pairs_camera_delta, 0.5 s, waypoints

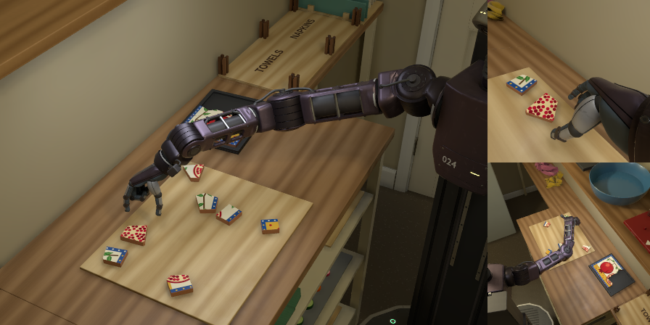R -235 109 1638, -6 94 34, -98 -11 14, 42, tips 13 2 105, 13 76 106, 5 36 62, -9 34 55, -18 33 50. Base. Camera 1138, 1 -80 -60

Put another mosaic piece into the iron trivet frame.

position x=-2 y=+4 z=-2 rotation rx=+0.4 ry=+0.1 rz=-0.2 grip=-1 thumb thumb_x=+0 thumb_y=+0 thumb_z=+0 index index_x=+0 index_y=+0 index_z=+0 middle middle_x=+0 middle_y=+0 middle_z=-1 ring ring_x=+0 ring_y=+0 ring_z=+0 little little_x=+0 little_y=+0 little_z=+0 | base forward=+31 left=+8 turn_left=+0.0
